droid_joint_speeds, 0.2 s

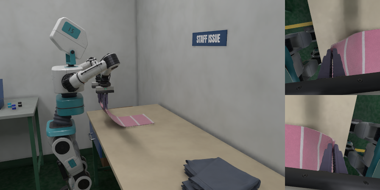R joints 122 29 -113 131 109 -67 3, 290 -94 972, -2 0 -100, -100 0 2, 5. L joints 110 41 -103 135 103 -80 1, 290 131 972, -3 -1 -100, 100 0 -3, 4. Torso joints 374. Base. Camera -21 -1814 1441, 33 92 -21, 94 -34 -2

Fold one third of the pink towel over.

[0.00, 0.00, 0.04, -0.06, 0.10, -0.06, -0.07, 0.96, 0.02, -0.02, 0.02, -0.03, 0.05, -0.03, -0.02, 0.97, -0.001, 0.000, 0.000, 0.00]
